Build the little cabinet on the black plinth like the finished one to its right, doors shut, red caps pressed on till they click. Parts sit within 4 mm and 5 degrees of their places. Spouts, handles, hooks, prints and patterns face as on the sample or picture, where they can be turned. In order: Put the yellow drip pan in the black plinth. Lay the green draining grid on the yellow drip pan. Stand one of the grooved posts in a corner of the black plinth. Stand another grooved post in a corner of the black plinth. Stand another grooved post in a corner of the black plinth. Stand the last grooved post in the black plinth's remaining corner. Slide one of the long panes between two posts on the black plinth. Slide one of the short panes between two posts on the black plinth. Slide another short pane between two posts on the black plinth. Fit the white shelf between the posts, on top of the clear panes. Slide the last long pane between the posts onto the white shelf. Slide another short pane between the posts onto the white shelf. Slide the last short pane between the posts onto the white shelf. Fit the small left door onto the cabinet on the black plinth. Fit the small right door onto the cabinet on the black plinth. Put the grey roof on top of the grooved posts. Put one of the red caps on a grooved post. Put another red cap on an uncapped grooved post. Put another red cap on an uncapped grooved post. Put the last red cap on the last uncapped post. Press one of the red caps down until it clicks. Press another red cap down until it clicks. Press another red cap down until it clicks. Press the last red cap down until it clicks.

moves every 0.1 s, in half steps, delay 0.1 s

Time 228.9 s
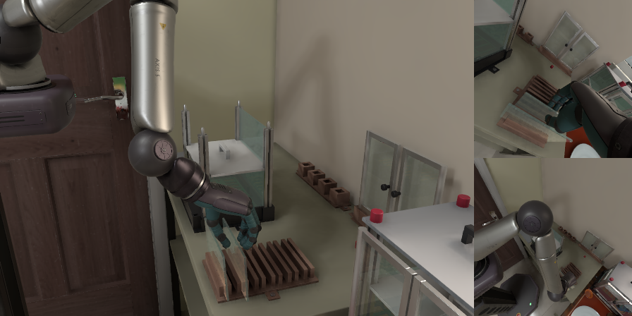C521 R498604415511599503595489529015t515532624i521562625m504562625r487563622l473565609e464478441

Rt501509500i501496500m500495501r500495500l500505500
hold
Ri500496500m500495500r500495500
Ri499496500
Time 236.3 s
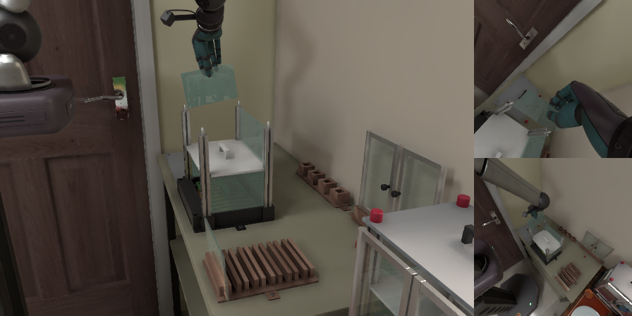C521 R480543524515598517466489594000t515542624i521556626m503556626r487557622l472569609e421436481

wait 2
R498500498
R498502500
R498506500
R498508498
R498510498
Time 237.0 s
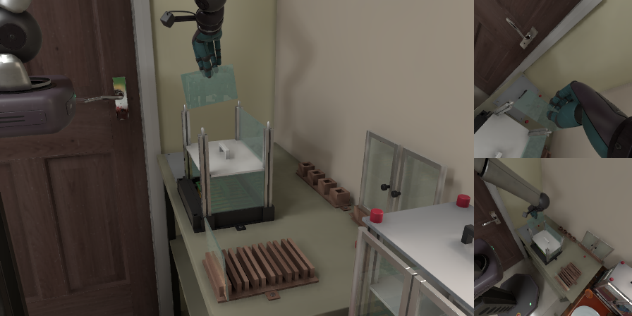C521 R480544524515598517466489594000t515542624i521556626m503556626r487557622l472569609e421437481

R498510496
R498508498
hold
hold
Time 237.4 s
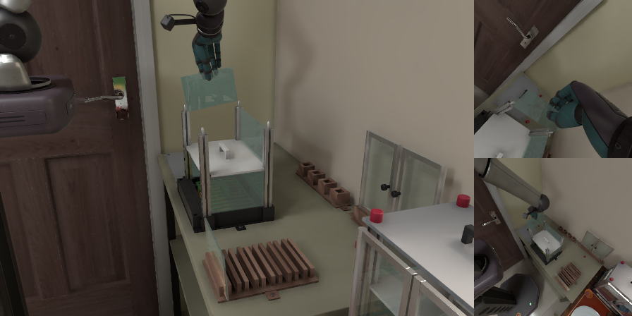C521 R480545524515598517466489594000t515542624i521556626m503556626r487557622l472569609e422437481

hold
hold
R500502496500498502500
R502504496501498506500
R508508497497500510500
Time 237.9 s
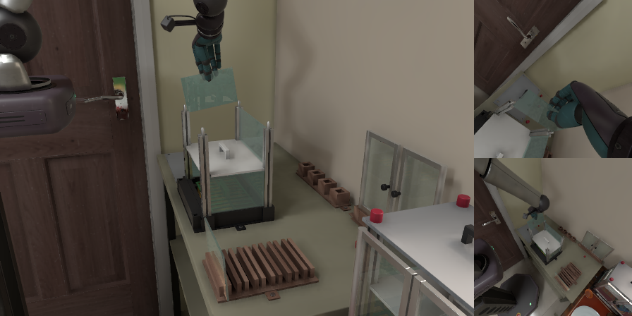C521 R480546524514598517466489593000t515542624i521556626m503556626r487557622l472569609e423437481

R512512501496500516500
R516516502494500519500
R516518502494500521500
R512514501
